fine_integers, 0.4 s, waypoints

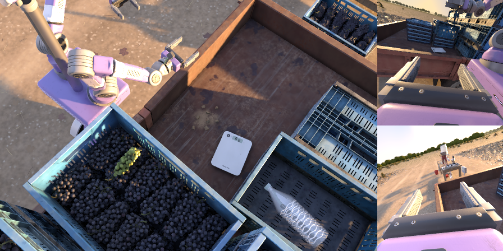R 364 -395 537, 99 -10 -8, -10 -99 -6, 94. L 447 61 345, -18 -98 -11, -98 18 4, 94. Camera -335 -914 1820, 30 21 -93, 62 -78 3
36403,-39486,53728,22772,-1797,21181,9400,44733,6115,34498,11729,-13489,9971,9400

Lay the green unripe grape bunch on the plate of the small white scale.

36395,-39490,57492,22771,-1799,21189,9400,44717,6114,38253,11726,-13488,9972,9400
